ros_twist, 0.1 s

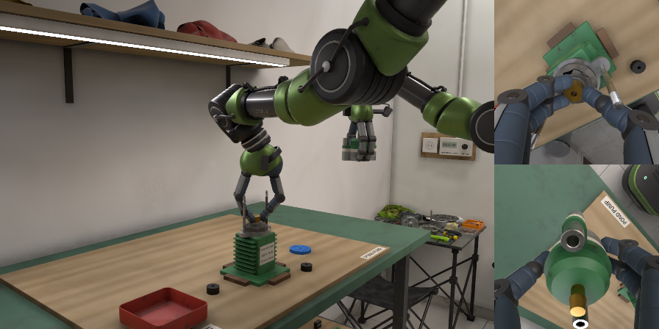R 593 -372 249, 0 0 -100, -75 66 0, 49, tips 0 -33 145, 12 33 146, -12 33 146. L 638 2 143, 5 6 -100, -66 -75 -7, 9, tips 0 14 143, 12 -12 145, -12 -13 145. Base. Camera 60 715 366, 64 -76 -12, -76 -65 0

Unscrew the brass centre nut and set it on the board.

right_twist: {linear: {x: 0.000, y: 0.000, z: 0.000}, angular: {x: 0.00, y: 0.00, z: 0.00}}
right_gripper: {position: 0.034}
right_thumb: {thumb_x: 0.000, thumb_y: 0.000, thumb_z: 0.000}
right_index: {index_x: 0.000, index_y: 0.000, index_z: 0.000}
right_middle: {middle_x: 0.000, middle_y: 0.000, middle_z: 0.000}
left_twist: {linear: {x: 0.000, y: 0.000, z: 0.000}, angular: {x: 0.00, y: 0.00, z: -1.73}}
left_gripper: {position: 0.000}
left_thumb: {thumb_x: 0.000, thumb_y: 0.071, thumb_z: 0.020}
left_index: {index_x: 0.000, index_y: -0.061, index_z: 0.010}
left_middle: {middle_x: 0.000, middle_y: -0.061, middle_z: 0.010}
cmd_vel: {linear: {x: 0.000, y: 0.000}, angular: {z: 0.00}}
